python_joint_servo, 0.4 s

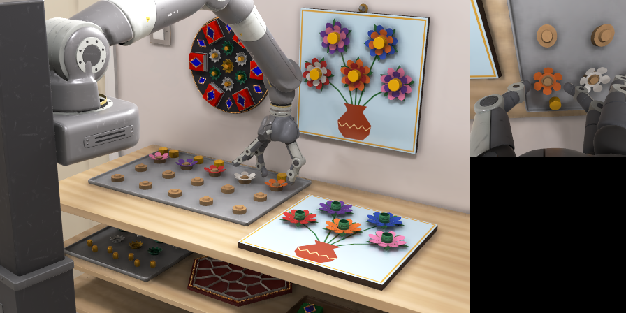R joints -3 70 0 66 -10 51 -110, 736 41 853, 0 3 -100, -12 99 3, 64, tips 0 -45 176, 30 122 159, 0 42 178, -30 125 156. Torso joints 902. Base. Camera -680 -1134 1527, 69 65 -32, 69 -72 1
arm.servo_j([-0.049, 1.215, -0.003, 1.161, -0.183, 0.896, -1.919])
arm.gripper.move(0.064)
arm.move_thumb(0.000, -0.045, 0.176)
arm.move_index(0.030, 0.122, 0.159)
arm.move_middle(0.000, 0.042, 0.178)
arm.move_ring(-0.030, 0.125, 0.156)
torso.move(0.902)
base.move(0.000, 0.000, 0.000)

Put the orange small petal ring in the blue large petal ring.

arm.servo_j([-0.044, 1.260, 0.003, 1.126, -0.185, 0.892, -1.924])
arm.gripper.move(0.063)
arm.move_index(0.030, 0.125, 0.156)
